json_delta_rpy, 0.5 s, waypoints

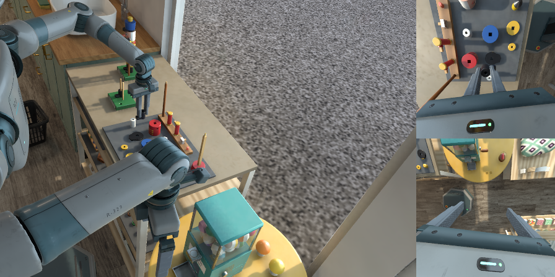R 408 -496 482, 0 0 -100, 0 -100 0, 128. L 562 351 146, 1 0 -100, -94 -35 -1, 26. Base. Camera 284 -872 1168, 35 66 -67, 93 -33 16

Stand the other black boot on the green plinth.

{"right": {"position": {"x": -0.1, "y": 0.9, "z": 0.4}, "rotation": {"roll": -0.1, "pitch": -0.1, "yaw": 0.0}}, "left": {"position": {"x": -37.2, "y": 204.5, "z": 28.2}, "rotation": {"roll": 0.5, "pitch": 0.2, "yaw": 0.5}, "grip": 0.12}, "base": {"forward": 0.0, "left": -0.1, "turn_left": 0.0}}
